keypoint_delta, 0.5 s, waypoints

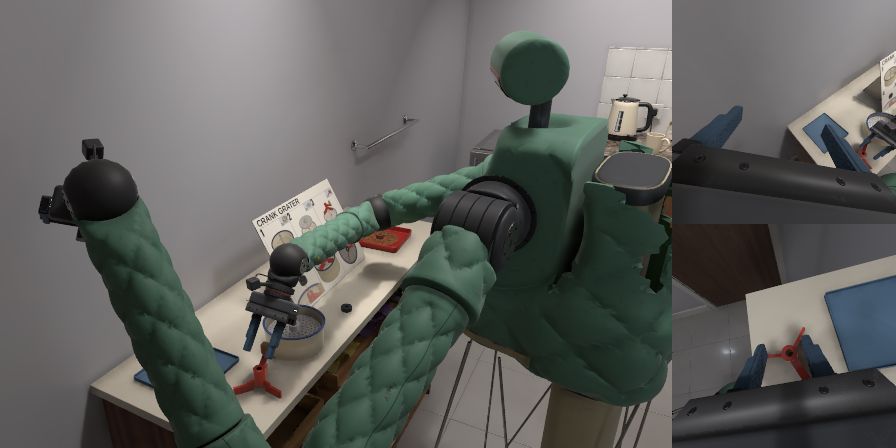R -176 729 990, -31 78 -55, -87 0 49, 49. L -402 338 797, -47 51 72, 88 35 33, 110. Camera 834, 0 39 92, 100 0 0

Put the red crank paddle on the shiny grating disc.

R499556500 L500500500500500500500500500
